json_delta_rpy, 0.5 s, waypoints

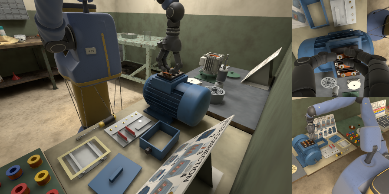R 696 132 272, 0 0 -100, -99 11 0, 17, tips 0 -21 159, 15 19 160, -15 19 160. Camera 1155 -418 534, -65 57 -51, 65 76 2

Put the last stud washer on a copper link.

{"arm": {"position": {"x": -21.3, "y": -77.3, "z": -13.8}, "rotation": {"roll": -4.2, "pitch": 1.3, "yaw": 10.0}, "grip": 0.47, "thumb": {"thumb_x": 0.0, "thumb_y": -28.9, "thumb_z": 17.9}, "index": {"index_x": 0.0, "index_y": 28.8, "index_z": 18.0}, "middle": {"middle_x": 0.0, "middle_y": 27.7, "middle_z": 18.1}}}
